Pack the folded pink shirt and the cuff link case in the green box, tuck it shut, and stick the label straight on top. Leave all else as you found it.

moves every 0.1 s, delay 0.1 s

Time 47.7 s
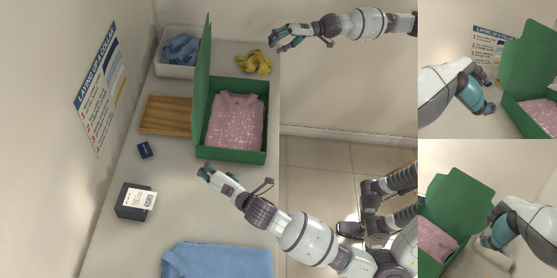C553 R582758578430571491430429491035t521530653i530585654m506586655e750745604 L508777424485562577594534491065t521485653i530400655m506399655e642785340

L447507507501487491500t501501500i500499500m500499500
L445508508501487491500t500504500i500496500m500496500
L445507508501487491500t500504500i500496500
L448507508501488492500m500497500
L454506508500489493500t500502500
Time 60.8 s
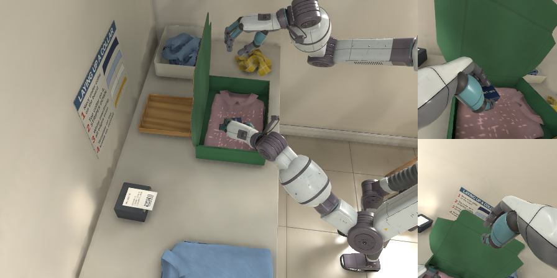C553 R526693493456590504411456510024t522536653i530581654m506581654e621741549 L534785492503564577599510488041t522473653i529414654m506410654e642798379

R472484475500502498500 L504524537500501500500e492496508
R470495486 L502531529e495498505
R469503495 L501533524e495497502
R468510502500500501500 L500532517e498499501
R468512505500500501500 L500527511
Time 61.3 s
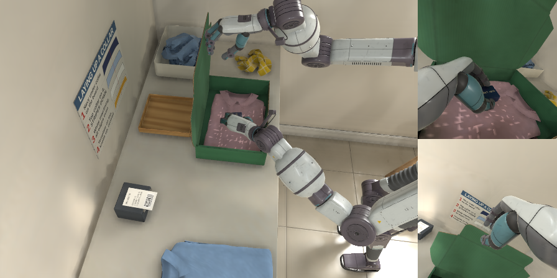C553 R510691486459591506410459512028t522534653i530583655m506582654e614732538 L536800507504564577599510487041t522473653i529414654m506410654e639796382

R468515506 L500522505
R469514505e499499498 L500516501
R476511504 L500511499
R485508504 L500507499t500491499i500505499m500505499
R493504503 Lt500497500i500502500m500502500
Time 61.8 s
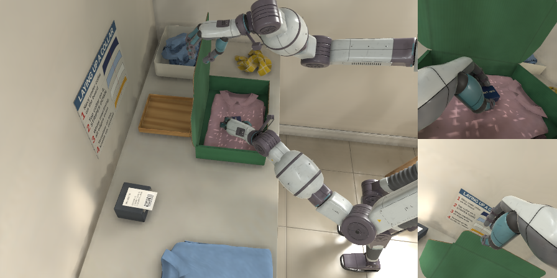C553 R497696487459591506410459512028t522534653i530583655m506582654e612731536 L536808508503564577599511487041t522473653i529414654m506410655e641798383

R498502502 L500501500t500501500i500499500m500499500
hold
Lt500501500i500498500m500499500
L500500500m500499500
Lt500503500i500496500m500497500
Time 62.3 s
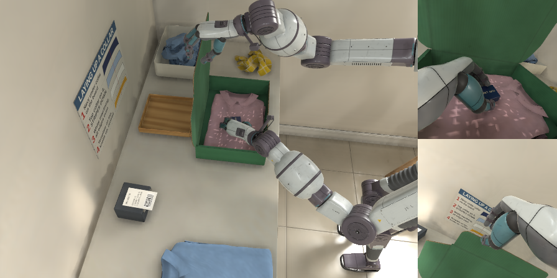C553 R496697488458591505410458512028t522534653i530583655m506582654e613732536 L536808509503564577599510487045t521476653i529412654m506408655e641798383

Lt500507499i500492500m500493499
Lt500508500i500490500
Lt500505500
Lm500499500
hold
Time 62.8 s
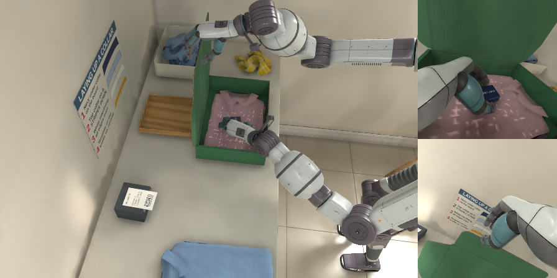C553 R496697488458591505410458512028t522534653i530583655m506582654e613732536 L536808508503564577599510487061t521483653i529402654m506401654e641798383

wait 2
L501494500
L503487499
L505475499
L507465499
L508458499
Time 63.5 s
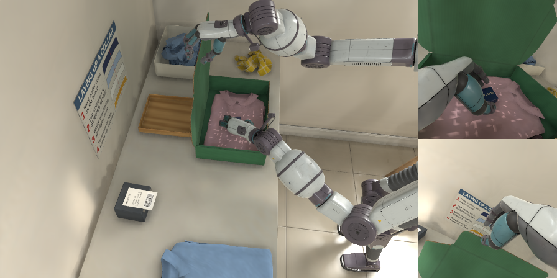C553 R496697488458591505410458512028t522534653i530583655m506582654e613732536 L537800508503564577599511487061t521483653i529402654m506401654e640797382

L508457496e491493495
L503461486501499500500e492493488
L496466474502498500500t500497500i500501500m500501500
L491472462504497500500m500500501
L487475454505496501500t500494500i500503500m500501500
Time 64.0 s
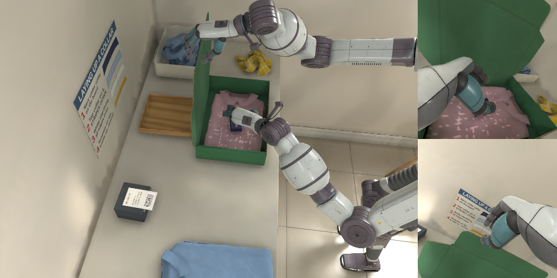C553 R496697488458591505410458512028t522534653i530583655m506582654e613732536 L538780501501562578599511490060t521482653i529402654m506401654e638795375

L485478452506496501500t500498500m500502500
L485478452506496501500i500501500m500501499
L485478452505495500500t500495500i500503500m500503500
L485478452505495500500t500498500e504493470
L485477452506495501500t500497500i500504500m500504500
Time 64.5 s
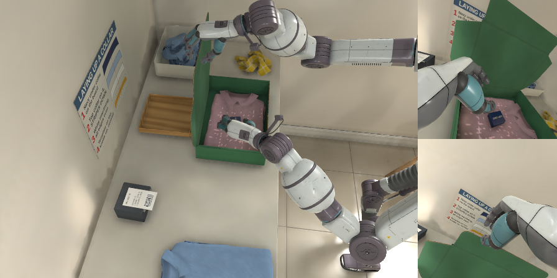C553 R496697488458591505410458512028t522534653i530583655m506582654e613732536 L530767475493554584599513500052t521477653i529405654m506404654e640792360

L485478451506495501500t500497500i500504500m500505500
L483479454505495501500i500504500m500505500
L479479459505496501500t500497500i500504500m500504500
L473481467505496500500t500501500i500500501m500501500
L466484473504496500500t500497500i500501500m500501500
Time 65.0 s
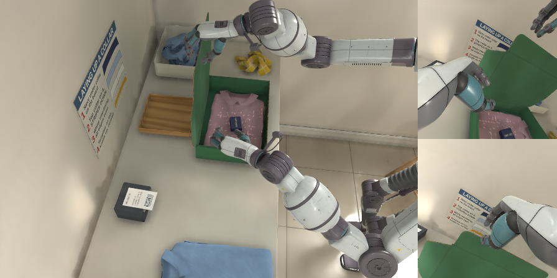C553 R496697488458591505410458512028t522534653i530583655m506582654e613732536 L520755451485545588599514510042t522473653i529411654m506410654e640788350

L459486482504496501500t499500500
L453488488503497501500t500496500i501504500m500504500
L452490494503497500500t500496500i501504500m500504500
L454491496503497500500m500504500
L465495499502497500500t500501500i499500500m500499500
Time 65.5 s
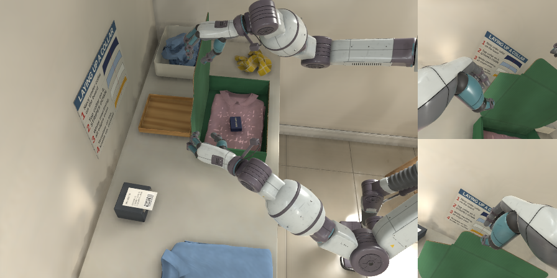C553 R496697488458591506410458512028t522534653i530583655m506582654e613732536 L496748443480539590598513516036t521470653i530414654m506414654e627779355

L478496499t500497500i500503500m500501500
L490499500t499500500i500501500
L497499500500499501500t500499500m500501500
Lt500493499i500504500m500503500
Lt500499500i500501500m500502500
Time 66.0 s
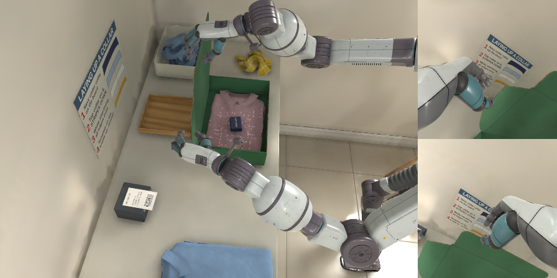C553 R496697488458591505410458512028t522534653i530583655m506582654e613732536 L488747443478538590597513518032t521468653i530416654m506415654e623777358

R500501500 L500500501t500495499i500503499
R500504500 L501500504t500502500i500499500
R499508500t500502500i500497500m500499501 L501500508t500501500i500501500m500501500
R499515500t500503499i500497499m499500500 L502500514500501500500t500502501i500498501m500500501e497499504
R499521501500500499500t500508499i500494499m500498500 L502499519t500496500i500502500m500501500
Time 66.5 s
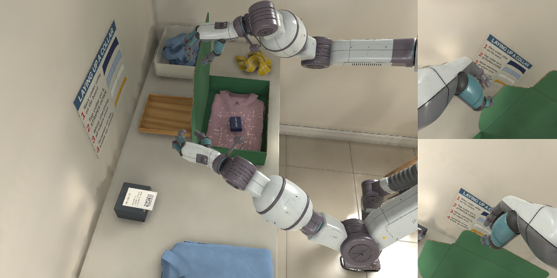C553 R496699488458591505410458512026t522535653i530581655m506582655e614734536 L488747445478538590597513518028t521466653i530418654m506417654e623777359

R500523501t500503500i500497500m500497500 L502499521500501500500t500500501i500501500m500501500
R500521501t500503500i500496500m500495500 L503499523500501500500t500497500i500504500m500505500
R500519500t500502500i500497500m500495500 L503499521499502500500t500496500i500504500m500505500
R500516500t500499500i500499500m500499500 L503499518t500495500i500504500m500505500
R500511500t500507499i500495499m500498499 L501499509500501500500t500495500i500505500m500505500
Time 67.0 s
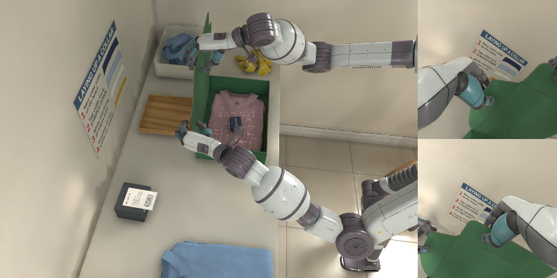C553 R496710488459591505410459512015t522540653i530575654m506577654e616741537 L490746457481539590598514515020t521462653i530422655m506421655e621777365

R500507500t500499500i500499500m500499500 Lt500496500i500505500m500505500
Rt500501500m500499500 L500499499500501500500t500496500i500505500m500505500
Rt501507498i500495498m500496499 Lt500496500i500505500m500505500
Rt500499500i500501500m500499500 L500499499500501500500t500496500i500505500m500505500
Rt500501500i500499500 Lt500495500i500505500m500505500
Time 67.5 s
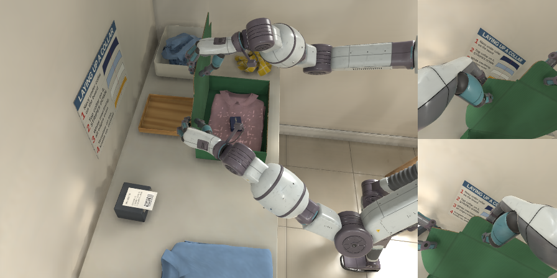C553 R496713488459591505410459512008t522545652i530571653m506574654e617742537 L490746458482539590598513514007t522456653i530429655m506429655e620776365

Rt500505499i500497500m500498500 Lt500495500i500505500m500505500
Rt501513496i500491497m500496498 Lt500495500i500505500m500505500
Rt499497501i500502501m500500501 Lt500494498i500505498m500502499
Ri500505501m500502501 Lt501484494i499510496m500505497
Rt499492503i500506502 Lt502475489i499515492m501507495
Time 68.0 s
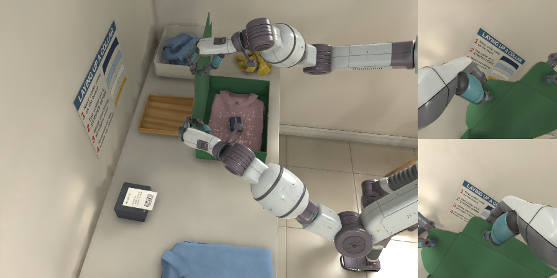C553 R496713488459591505410459512004t522547652i530571654m506572654e617742537 L490745458482539591598513513000t522453654i530433655m506433655e620776365

R500500500500500502500t500496501i500502500m500497500 L500501500i499515493
R500501500501500506500t500499500m500495500 L499503500t503475490i499517493m501509496
R501502500501500510500m500495500 L499503499
R503503500501500512500i500501500m500495500
R504503499502500514500t501510498i500496499m500498499
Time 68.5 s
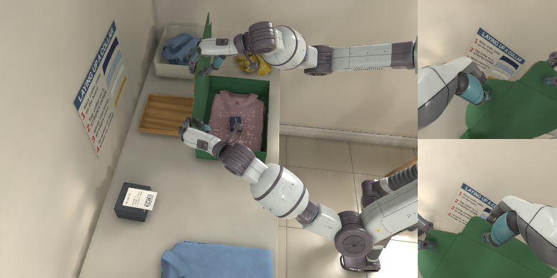C553 R496713488450586506414450512010t521541653i530574654m506570655e620747540 L490746458483538591598514513000t522451653i529434654m506433654e620776365

R504504499502500516500t502519495i500489497m501495497e517523512
R505505499502500518500t503526491i499484495m501493496
R506505499503500519500t502521492i499487495m501493496 L499503500
R506505499503500519500t502522492i499487495m500491496
R506506499502500519500
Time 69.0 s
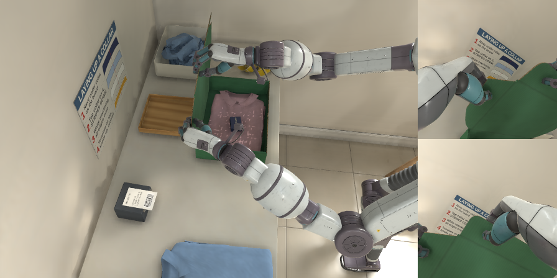C553 R499714488425565510436424509002t522547652i529571653m506569654e630761544 L490746458482538591598514513000t522451653i529434655m506434654e620776365

R506506499502500520500
R505506500503500520500e523531497
R505507500503500521500e524531493
R505507500503500521500
R506508500503500521500
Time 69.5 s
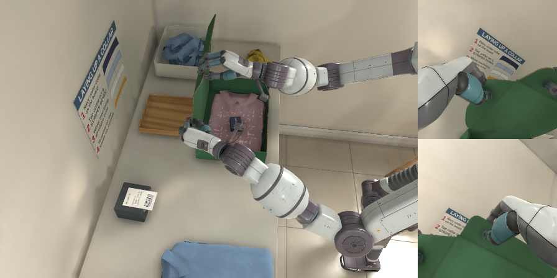C553 R501715487409540512461408506002t521547652i529571653m505568654e642776541 L490746458482538591598514513000t522451653i529434655m506434654e620776365

R507508500503500521500
R507509499503500520500e523533472
R507509499502500518500e519526475
R506509499502500513500e515518483
R506509499501500508500
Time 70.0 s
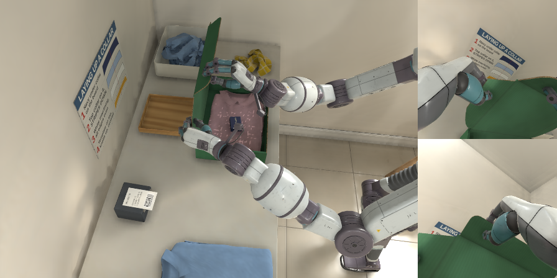C553 R505718487401511513490401502001t521548652i529571653m505568654e652790531 L490746458482538591598514513000t522451653i529434655m506434654e620776365

R506509499501500505500t502516494i500490497m501494497
R506511499t501512496i500492498m501495498
R505513499t501506498i500496499m500497499
R505515499500500500500t500499501i500499500m500499500
R504517499t500497500i500500499
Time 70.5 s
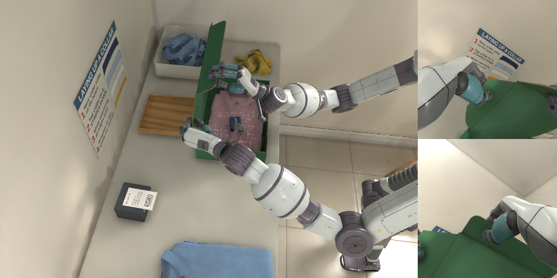C553 R509722486401505512495400500000t522551651i529572654m506571656e656793531 L490746458483538591598514513000t522452653i529434654m506434655e620776365

R503518499499501499500t500496501m500498499
R502518500499501498500t500498500m500496498
R501517500499500497500t500499500
R501518500499500495500t500496500i500499499m500498497
R501518500499500494500t500491501i500505500m500504497
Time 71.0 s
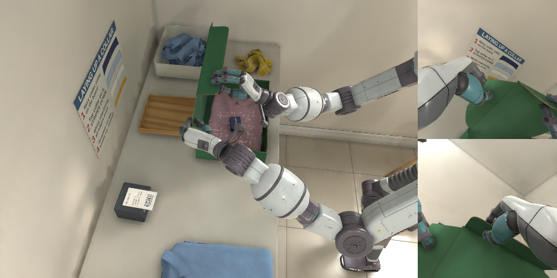C553 R512729486401508513492400501007t522548652i529575654m505575657e661796530 L490746458483538591598514513000t522452653i529434654m506433655e620776365

R501518500499500493500t500494500i500501499m500500496
R500517500499500492500t500493500i500504499m501501496
R498517500499500491500t500492500i500505499m501501496 Lt502475490
R497516500499500492500t500491501i500507499m501502497
R496515500499500492500t500494501m501498497
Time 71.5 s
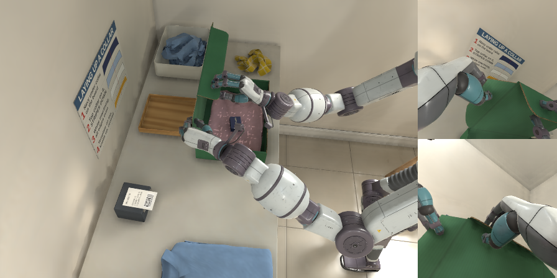C553 R513736486403520513480402502031t521537652i529588654m505588654e663797531 L491746458483538591598514513000t521452653i529434654m506433655e620776365

R494515501498500492500t500493501i501504500m501497498
R492514501498500492500i501503500
R490514501499500492500m501492498
R491511501499500493500t500498500m501489498
Ri500498501m500487498
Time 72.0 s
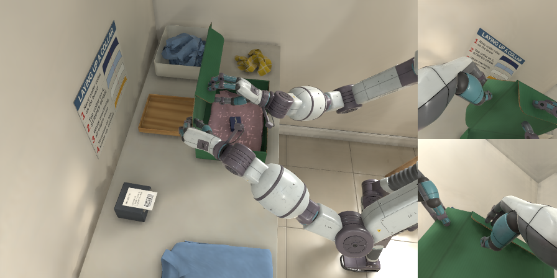C553 R511741486406531512469405504046t521529653i530595654m506596654e660795533 L490746458482538591598514513000t522452653i529434655m506434654e620776365

Ri500496501m500486498
Ri500495501m500488498
Ri500496500m500490498
Ri500497500m500492498
hold
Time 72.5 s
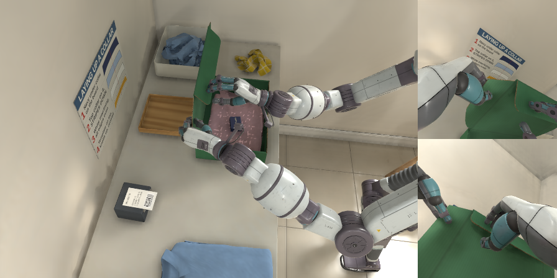C553 R510741486406533512467406504040t521528653i530590655m506587653e660795534 L490746458482538591598514513000t522452653i529434655m506434654e620776365

Rm500494499
R499504501
R504503501498501498500m500496500
R511501503497501496500e504500508
R520497505495502494500m499499501e507500512
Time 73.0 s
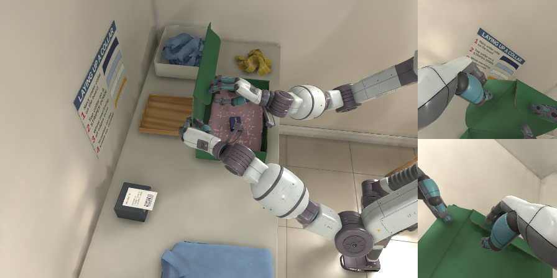C553 R513742487407535512465406506038t521528653i530588655m506584653e661795535 L490746458482538591598513513000t522452653i529434655m506434654e620776365

R525496509494503493500e509501512
R526496512493503492500m499500500e510502510
R522498518491504491500e508500509
R516500526489505489500m500504500e504498510
R511502533489506488500t500502500i499498500m501502501e501496510
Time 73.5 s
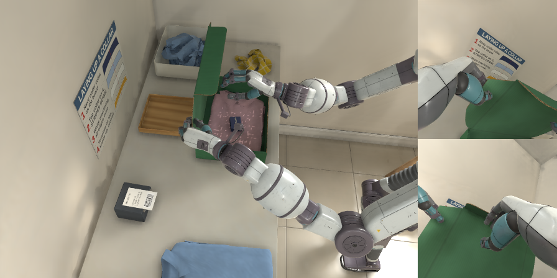C553 R526740497416552511451416525039t521528653i530589655m505586654e666795541 L490746458482538591598514513000t522452653i529434655m506434654e620776365

R508503537488506487500m501502501e499495510
R507503539487506487500e498494510
R506504540487506486500e496493510
R505505540488506486500e495493509
R505504540488506487500e494492509
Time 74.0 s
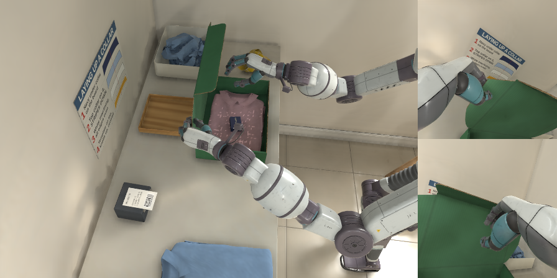C553 R530743515430571505438436545037t521530653i529587655m506587655e665792546 L490746458482538591598514513000t522452653i529434655m506434654e620776365

R506504540488506487500t500503500i500496500m500497500e494491509
R506504540488506487500t500505499i500495499m500498499e493490509
R504504542488505488500t500501500i500497500m500498500e494490510
R503505544488503490500t500503499i500497499m500498499e497491512
R501504546487501492500t500500501i500501500m500499500e501492515
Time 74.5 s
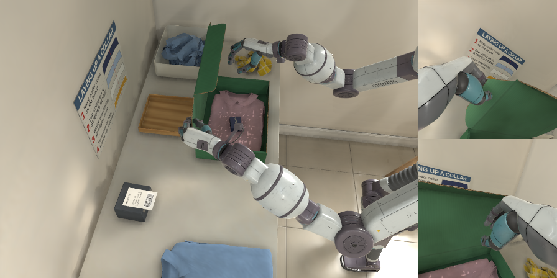C553 R534746537446584492432462563030t521533653i529583655m506584654e663788552 L490746458482538591598514513000t522452653i529434655m506434654e620776365

R499503549487499495500e505492518
R497502552487496499500
R496503555487494502500 Lt501476490
R494503557487492504500
R493502558486491506500
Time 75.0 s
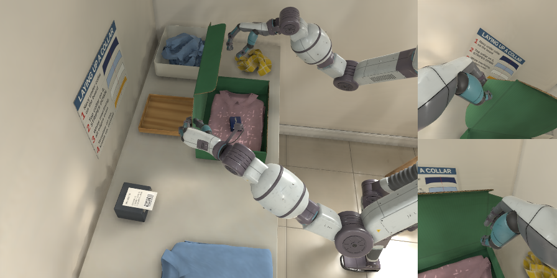C553 R533747566450579464424480562030t521533654i529583654m506583654e668784562 L490746458482538591598514513000t522452653i529434655m506434654e620776365

R492503559486491507500t500500499
R492503560486491507500
R491503558486491507500
R489503555486491508500
R482505546487491507500
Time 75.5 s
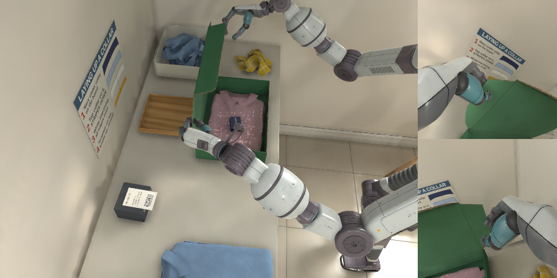C553 R529747593450561439417485554030t521533653i529583654m506583654e668776571 L490746458482538591598514513000t522452653i529434655m506434654e620776365

R473504532487491506500
R465504516488492506500
R460504503489493506500
R463504497491495504500
R473502496494497502500
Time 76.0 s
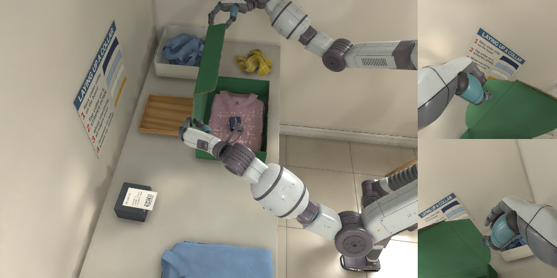C553 R512747601455540420411487543030t521533653i529583654m506583654e648760569 L490746458482538591598514513000t522452653i529434655m506434654e620776365

R485502497497499501500
R494501499
hold
hold
hold
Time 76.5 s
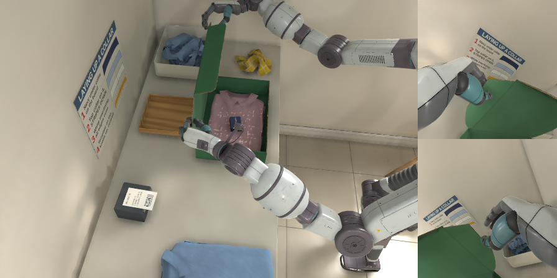C553 R509747600456537418410487542030t521533653i529583654m506583654e645757569 L490746458482538591598514513000t522452653i529434655m506434654e620776365

hold
hold
R498502499
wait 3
R499500495 Lt500478492i500515494m500507497
R499500488i500499500m500499500 Lt499480493i500514494m500506497
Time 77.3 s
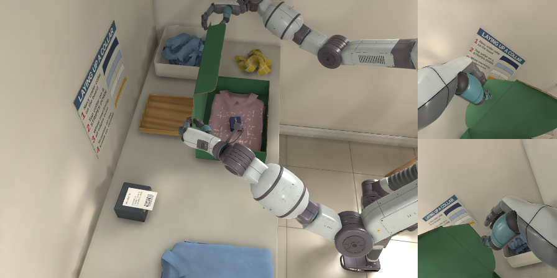C553 R508748600456538419411487543030t521533653i529583654m506583654e645758568 L490746458482538591598514513000t522452653i529434655m506434654e620776365

R498500481 Lt499482493i500513494
R498499478t500503500i500498500 Lt499482494i500512495m500505497
R498498477t500500501 Lt499483494
R499499478t500503500i501496500m500496500
R498499481t500504500i501496500 Lt499484494
